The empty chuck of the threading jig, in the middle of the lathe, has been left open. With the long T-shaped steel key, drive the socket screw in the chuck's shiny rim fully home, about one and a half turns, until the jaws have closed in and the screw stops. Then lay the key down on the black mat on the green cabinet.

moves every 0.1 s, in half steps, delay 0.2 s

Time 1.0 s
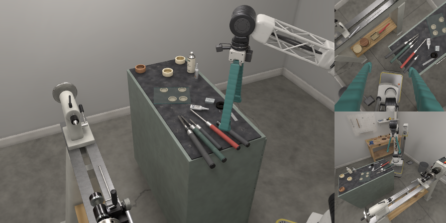C537 R564724539500600500536500593190e680669511

hold
R500494500
R500482500e500482500
R500466500e500464500
R502452501e500454500
R500448500e497456501
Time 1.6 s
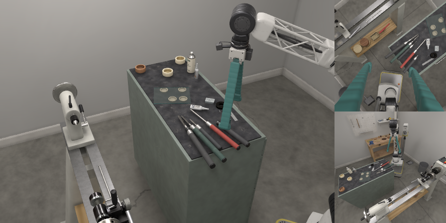C537 R564720539500600500536500593190e680666511

R500450500e497456501
R500454500e500456500
R500460500e503456499
R500470500e507458499
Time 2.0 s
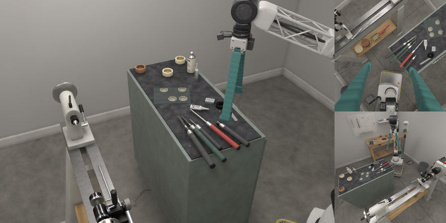C537 R564710539500600500536500593190e679656511

Re505476498
hold
hold
hold
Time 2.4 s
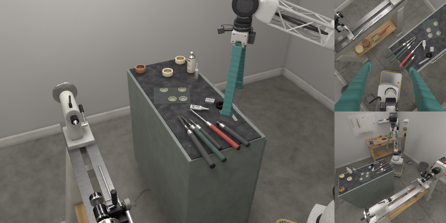C537 R564706539500600500536500593190e680651511

hold
R498500499500498500500
R487502495500492500500
R472506489501484503493
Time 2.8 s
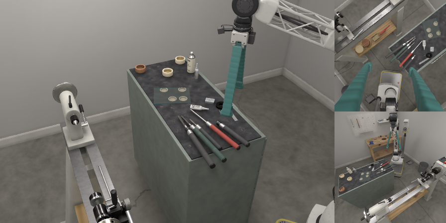C537 R564706539500600500535500594190e680651511

R456512482501474503500
R446514478502466505488
R434518475502462505500
R437516474502462505490
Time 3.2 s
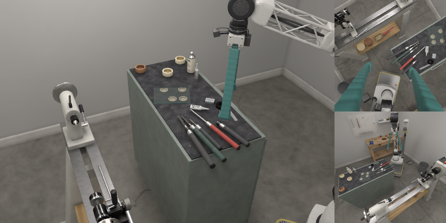C537 R556709535498600501518499598183e675652511

R434518475502462505500
R436518476504460506494
R434518475504460506500
R435516473504462506495
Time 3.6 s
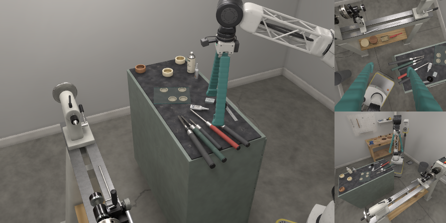C537 R542712530495600503489497599169e666654510

R434516475504462506500
R435516473504460506495
R434516475504460506500
R434518475505462504494
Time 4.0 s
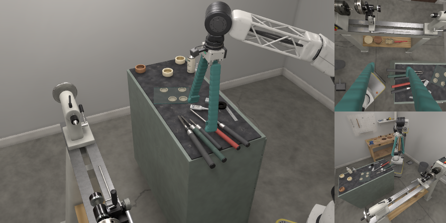C537 R528716525491600505461492592159e657656509

R437518474505462504500
R435518473507462505494
R436516476507462505500
R435518473507462505495
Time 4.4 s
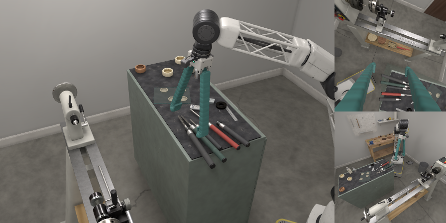C537 R515719519488599506437488577148e648660507

R434518475507462505500
R435518473507460505495
R433520475507460505500
R434520475507462503494
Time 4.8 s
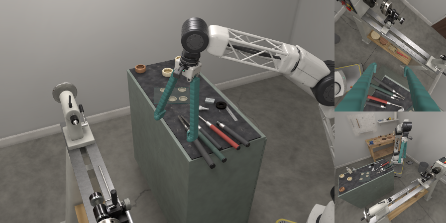C537 R501723514484598508418483555139e638664504

R434524475507462503500
R433526475509462504494
R432526476510462502500
R431528474510462502495
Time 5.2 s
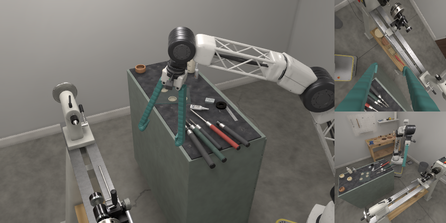C537 R487728508481598509407479529128e628669502

R428536475508462501500
R431534474508462501495
R427542477511462500500
R426546476511462500495
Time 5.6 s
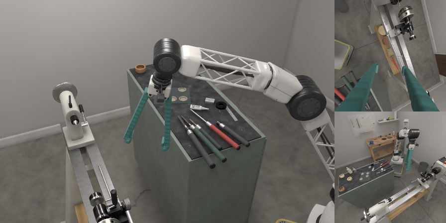C537 R472735503479597510402479500119e615677499

R423558477510462497500
R423568477510464496496
R424582480509468495500
R433588483507474494500
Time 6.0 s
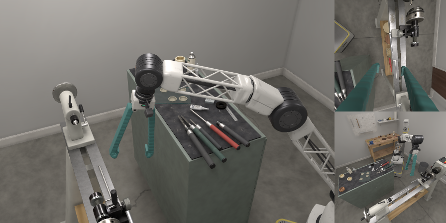C537 R456747498479597512405483472110e599689495

R444598494504484491500
R456604497502494490500
R462608504500498489500
R469600502500500489500
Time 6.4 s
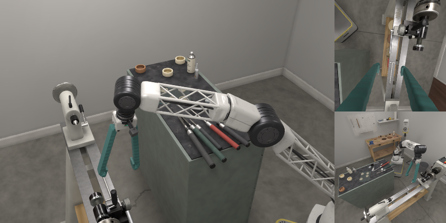C537 R444768496485598513409491460110e582705493

R471592503500500489500
R476576501499500491500
R482558501500500494500
R487540501500500496500
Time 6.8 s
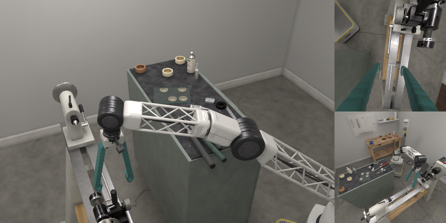C537 R438787496492599512409498459110e568721493

R494522500
hold
hold
hold
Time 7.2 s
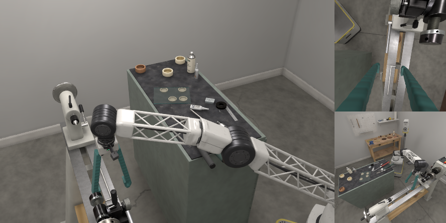C537 R436793497494599512409500459110e564727493

hold
hold
hold
R497512501502500501464
R496526500
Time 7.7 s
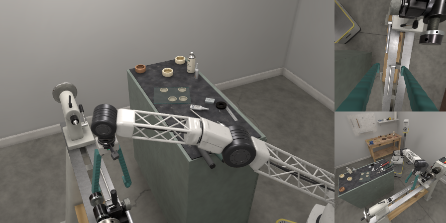C537 R436793496494599512409500459110e564727493

R496538500502500501500
R492544503504500502500
R492548503
R492548503504500502500
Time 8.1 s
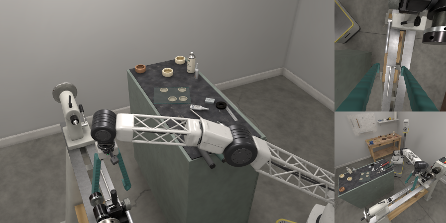C537 R435800497494599514409500459106e566725492

R496540505
R497534503501500503500
R498526506
R498520504
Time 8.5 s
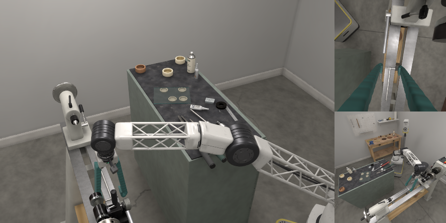C537 R433809497494598516409501459074e567723491

R498516504
R500512504500500500496
R498510504
R499510502
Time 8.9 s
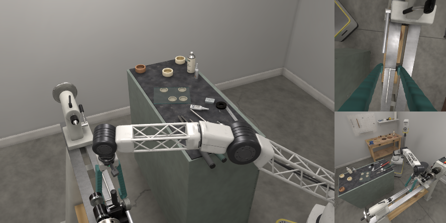C537 R433813498493598516409500459074e568722492

hold
hold
hold
R500500500
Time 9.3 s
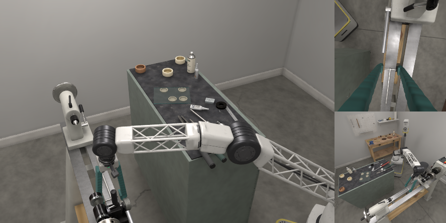C537 R433815498493598516409500459074e568722492

R500500500500500500460
R500500500500500500460
R500498500500500500460
R500498500500500500460
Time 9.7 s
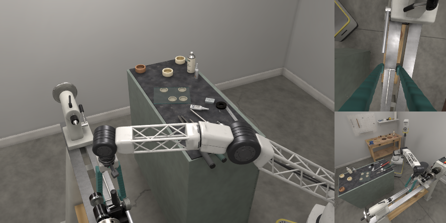C537 R433815498493598516409500459060e568722492

R500498500500500500490
R500498500500500500490
R500498500499500502490
hold
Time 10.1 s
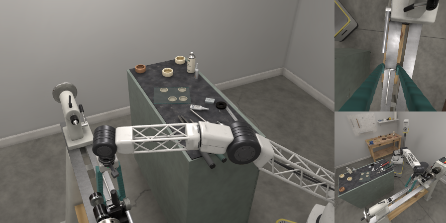C537 R433815498493598516409500459059e568722492

hold
hold
R500498500500500500500
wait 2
R500492500
R500486500499500502500
R500472500
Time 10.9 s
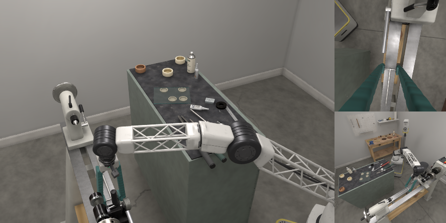C537 R433815498493598516409500459059e568721492

R502456501498500504500
R503452503500500506500
R506444502501500507500
R507432503503500510500
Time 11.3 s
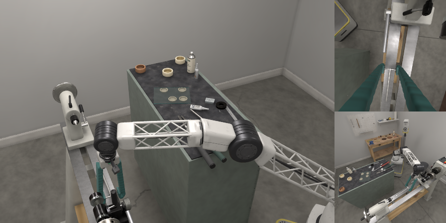C537 R433807498491598515409498459059e571718493

R511424505504502512500
R517414507503502519500
R522410509504502521500
R530414512506502522500
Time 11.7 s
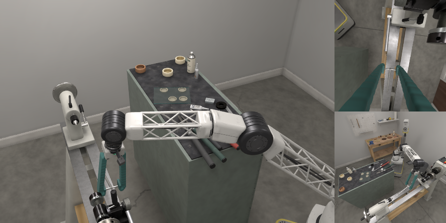C537 R435793499482597517409490460059e582705493

R531424513508502523500
R533432514508504523500
R540436514510506523500
R543442516510506523500
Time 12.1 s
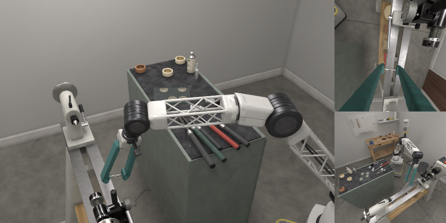C537 R442776502466592522411477461059e605684493

R553438507507508520500
R562432495498508516500
R568430482489508511500
R569428479482506508500
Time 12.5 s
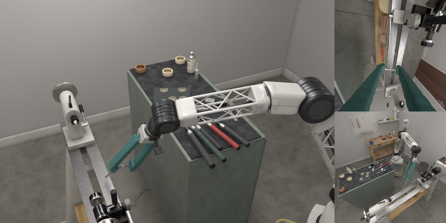C537 R452764503453584527414464464059e629669492

R567428478477506504500
R569424481474506505500
R564422485472506504500
R563420489472506506500
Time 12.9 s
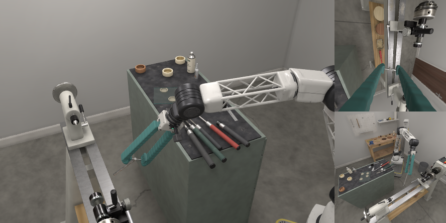C537 R467749499450585517415454474059e648660496

R561420493469506507500
R562418495469506507500
R561418495469506507500
R560422490470506505500
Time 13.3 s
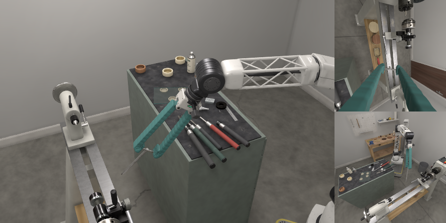C537 R480732497445584501417446489059e666654502

R565424483472506504500
R566426475475506503500
R568432467480506502500
R567438458481504503500
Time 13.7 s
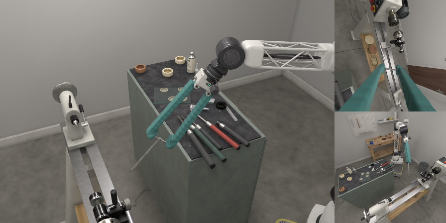C537 R493716493442580486418442505059e681650504

R569444448484504502500
R567450443486502503500
R557454430490504503500
R543456422494504504500
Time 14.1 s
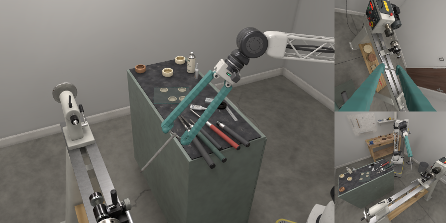C537 R507704483440577479420441514059e697648504

R524460415498506504500
R509464415500506504500
R497470417503506508500
R488474419505504509500
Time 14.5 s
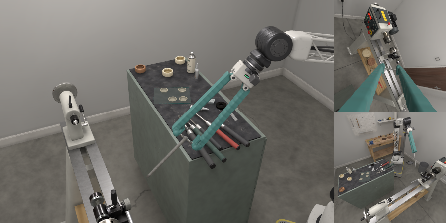C537 R513696466436575483423439519059e704648502

R482476421506506507500
R474482422507506505500
R470480421510506508500
R468484420510506508500
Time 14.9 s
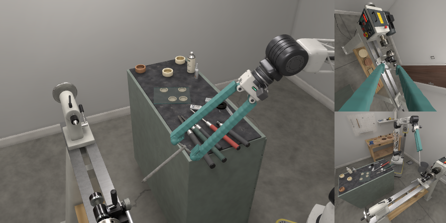C537 R510691449433573492427435519059e698648499

R466488419510508508500
R465496421510506508500
R468502426508506507500
R469514440507504505500
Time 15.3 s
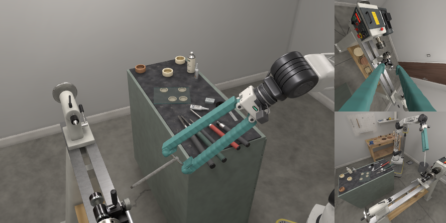C537 R503688432429570503431430518059e686650489

R472526452505502504500
R476534464
R484536476
R487536484
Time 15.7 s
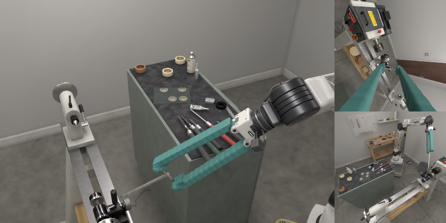C537 R497693421427568508434427517059e678652481

R487534488
R491526490
R492520493
R496510494
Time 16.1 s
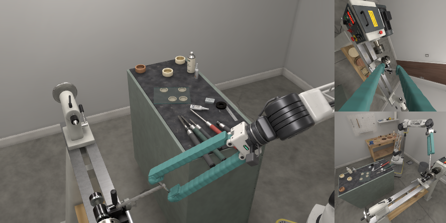C537 R494700418427568507434427517059e676653480

R498504499
hold
hold
hold
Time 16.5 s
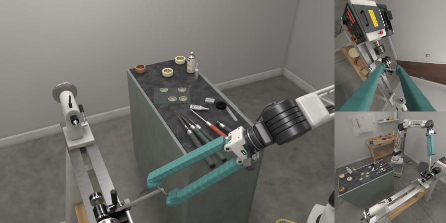C537 R493702417427568507433427517059e676653480

R500498500499500502500
R500500500497498501500
R500502500496496500500
R497502501495492502500
R498502499493492501500
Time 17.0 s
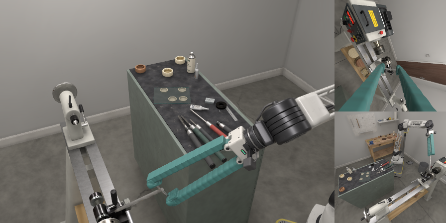C537 R493702417427568505433427517059e677653481

R497502501493492501500
R498502499493494501500
R498500499495494502500
R500500500497496503500
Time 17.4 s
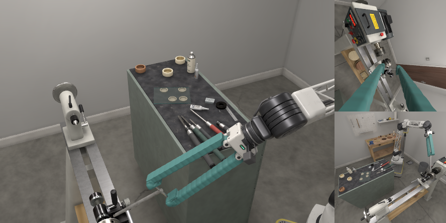C537 R492703417426568497433428517059e680652485

R499500502497498501500
R500500500
hold
hold
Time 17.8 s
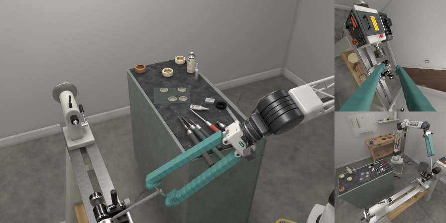C537 R492703417426567494433428517059e681651486

hold
hold
R502502501
R502508501502500501500
R502510501502502501500
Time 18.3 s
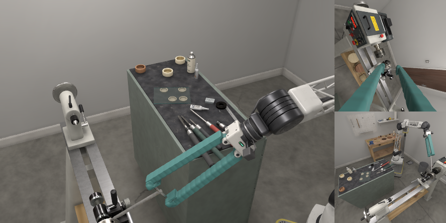C537 R492703417426567494433428517059e681651486

R500510500502502501500
R500510500503502499500
R501510503503502499500
R499506502502502501500
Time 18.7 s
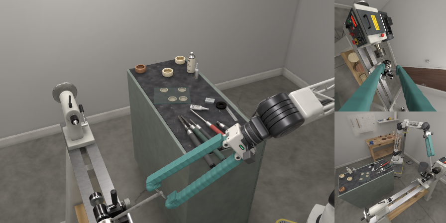C537 R492706417426567496433427517059e681651485

R497502501
R496502498
R496502498
R496502498
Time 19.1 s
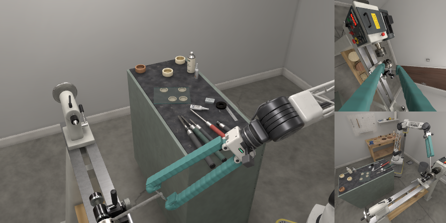C537 R492707417426567497433427517059e680652485

R497502501
R497502501
R498502499
R498502499
